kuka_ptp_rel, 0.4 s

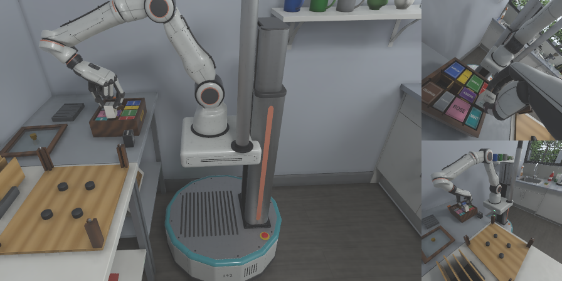R joints 0 21 91 -50 134 130, 481 -21 925, -1 0 -100, -100 -1 1, 31, tips 21 39 176, 34 92 178, 9 92 178, -14 60 80, -31 59 72. Torso joints 394. Base. Camera 100 1063 1441, -3 -83 -55, -100 5 -1

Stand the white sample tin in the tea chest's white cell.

PTP_REL {A1 -0.24, A2 -0.77, A3 1.76, A4 2.54, A5 -3.87, A6 3.07}
GRIP(16.9)
